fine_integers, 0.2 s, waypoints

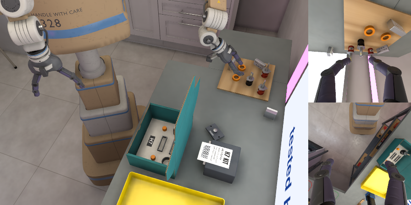R 343 -51 338, 0 0 -100, 0 100 0, 126, tips 0 -74 146, 0 74 147. L 204 657 120, 20 64 -74, -96 28 -1, 45, tips 0 31 146, 0 -31 147. Base. Camera 950 209 985, -60 4 -80, 17 98 -7
34346,-5078,33782,4,-31408,42,12610,0,-7439,14612,0,7363,14674,20429,65737,12023,-14892,19891,5683,4511,0,3108,14603,0,-3063,14679,0,0,0

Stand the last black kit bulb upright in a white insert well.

34334,-5159,33789,3,-31411,24,12610,0,-7437,14613,0,7361,14675,20737,67510,11223,-15495,19163,6323,4489,0,3114,14601,0,-3086,14677,5,16,-5
